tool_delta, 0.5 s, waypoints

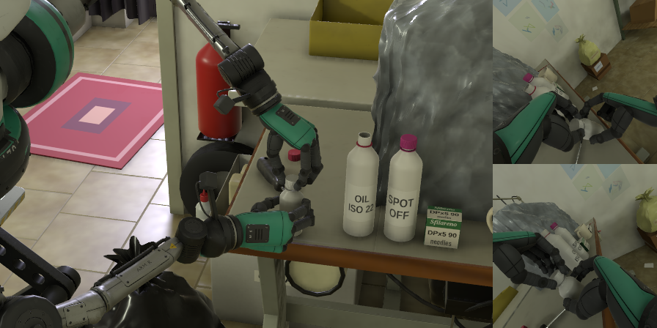R 72 809 1239, 39 19 90, 92 -2 -40, 36, tips 16 21 124, 23 72 125, 6 72 125, -10 43 56, -22 42 51. L 74 761 1246, 1 100 0, -90 1 44, 17, tips 17 -30 124, 22 -61 126, 4 -64 126, -13 -56 122, -27 -58 110. Camera 872, 0 50 86, 100 1 0

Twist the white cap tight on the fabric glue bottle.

R499500499500500500485t502536488i499480495m499483494r500499500l500500500 L498500500500500500502t500502500i501498500m500499500r500498500l500498500
